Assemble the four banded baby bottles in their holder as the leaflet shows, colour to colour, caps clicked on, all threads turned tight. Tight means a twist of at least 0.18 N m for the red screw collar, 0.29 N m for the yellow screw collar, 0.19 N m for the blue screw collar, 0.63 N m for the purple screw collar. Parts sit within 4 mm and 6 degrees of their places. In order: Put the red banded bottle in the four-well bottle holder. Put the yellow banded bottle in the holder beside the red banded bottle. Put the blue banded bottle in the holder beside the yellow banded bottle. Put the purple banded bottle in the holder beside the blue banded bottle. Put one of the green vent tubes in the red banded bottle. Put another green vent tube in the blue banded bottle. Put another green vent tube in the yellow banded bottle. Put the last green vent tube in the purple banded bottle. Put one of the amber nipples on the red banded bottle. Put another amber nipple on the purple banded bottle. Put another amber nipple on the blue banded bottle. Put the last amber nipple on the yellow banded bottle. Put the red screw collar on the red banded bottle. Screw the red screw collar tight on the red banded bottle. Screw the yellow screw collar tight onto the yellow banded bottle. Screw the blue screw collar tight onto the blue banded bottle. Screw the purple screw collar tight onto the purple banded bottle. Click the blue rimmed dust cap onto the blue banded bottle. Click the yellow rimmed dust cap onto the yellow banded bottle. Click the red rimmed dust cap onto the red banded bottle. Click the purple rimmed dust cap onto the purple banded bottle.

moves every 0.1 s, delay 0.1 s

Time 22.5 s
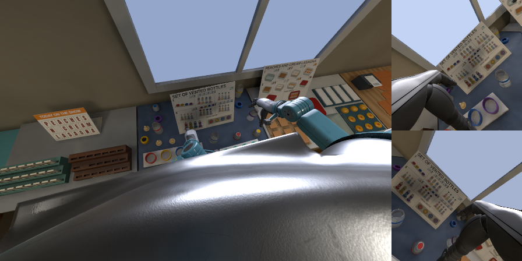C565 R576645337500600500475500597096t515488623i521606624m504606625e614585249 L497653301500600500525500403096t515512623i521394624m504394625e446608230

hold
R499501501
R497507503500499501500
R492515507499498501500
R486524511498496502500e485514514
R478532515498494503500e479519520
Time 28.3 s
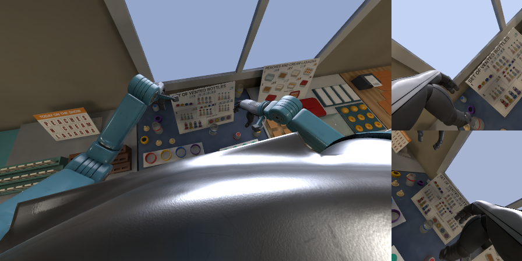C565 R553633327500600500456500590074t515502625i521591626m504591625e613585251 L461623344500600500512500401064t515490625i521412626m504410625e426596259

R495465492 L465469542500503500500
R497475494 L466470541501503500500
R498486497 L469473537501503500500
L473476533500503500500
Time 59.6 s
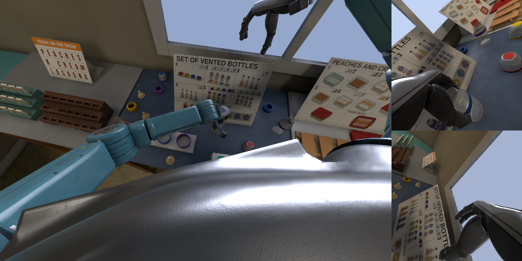C565 R546567357500600500443500582075t515502625i521592626m504591625e614548298 L529642324500600500433500426053t515489625i521421626m504421626e447583276

Lt500489499i500504499m500503499
Lt501482498i499508499m500506499
Li499509499
R506505497500498500500 L497492499500499500500t501483498i500511499m500508499
R516514491500494500500 L491480498500497500500
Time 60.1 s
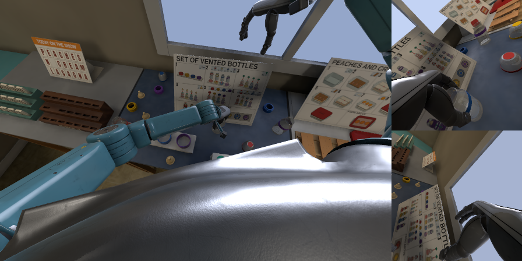C565 R546567357500600500443500582075t515502625i521592626m504591625e614548298 L529642324500600500433500426051t515487624i521421625m504421625e447583276

R527524484500489500500 L477473496500495500500
R535531479499485500500 L458476492500491500500
R538532478500483500500 L444482489500488500500e448503491
R536530479500484500500 L439487487500487500500e447502486
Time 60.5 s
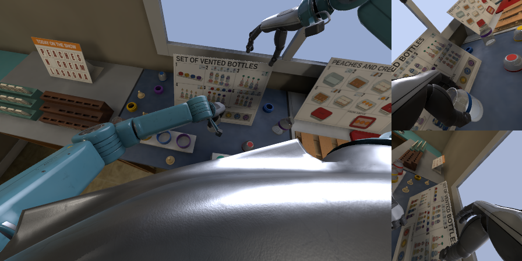C565 R556576351500600500432500573075t515502625i521592626m504591625e624543285 L519633322500600500439500421051t515487624i522422626m504422626e436583276

R533529481500484500500 L438489487499486500500e449501481
R531527483500485500500 L438491487499486500500e451500478
R530526484500486500500 L438492487499486501500e452497475
R529525484500486500500 L438492488499486501500e454494473
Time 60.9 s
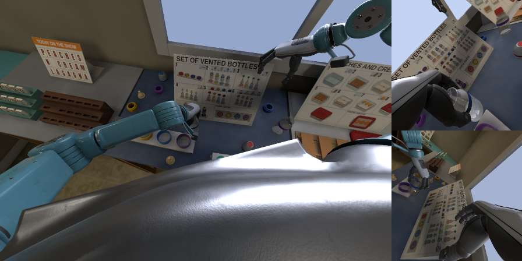C565 R571589343500600500417500556075t515502625i521592626m504591625e630530272 L494628317501600500456501410051t515487624i522422626m504422626e414584268

R530525483500485500500 L442495488500487501500e458492472
R530526483500484500500 L448499489500489500500
R532527482500484499500 L459505492499491500500
R534529481500483499500 L472512495499494501500
